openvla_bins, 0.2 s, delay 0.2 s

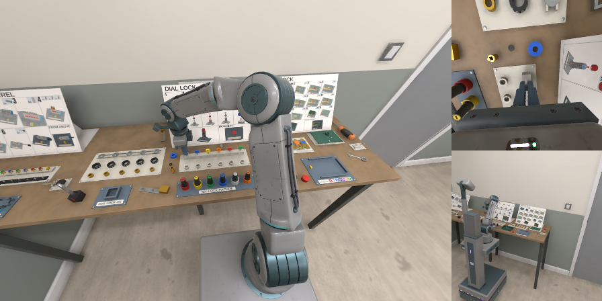R -187 6 702, 0 68 73, -12 -72 68, 4. Base. Head -7 46. Camera 563, 0 -69 -72

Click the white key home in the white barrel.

129 120 118 128 128 128 0 128 128 128 128 128
